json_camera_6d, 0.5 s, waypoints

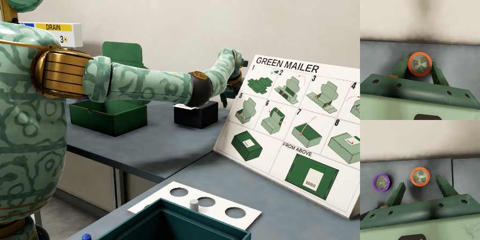R 210 -56 1304, 24 66 71, 90 13 -42, 80. L -172 -114 1611, 46 62 63, 67 22 -71, 55. Base. Camera 392, -1 -95 -30
{"right": {"position": [0.210, -0.056, 1.304], "rotation": [0.364, -0.740, 0.565, 0.900, 0.125, -0.417], "gripper": 0.080}, "left": {"position": [-0.172, -0.114, 1.611], "rotation": [0.584, -0.748, 0.314, 0.668, 0.224, -0.710], "gripper": 0.055}, "base": [0.000, 0.000, 0.000]}

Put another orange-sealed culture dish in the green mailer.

{"right": {"position": [0.210, -0.056, 1.304], "rotation": [0.364, -0.740, 0.565, 0.900, 0.125, -0.417], "gripper": 0.080}, "left": {"position": [-0.189, -0.148, 1.596], "rotation": [0.591, -0.741, 0.320, 0.662, 0.219, -0.717], "gripper": 0.053}, "base": [0.000, 0.000, 0.000]}
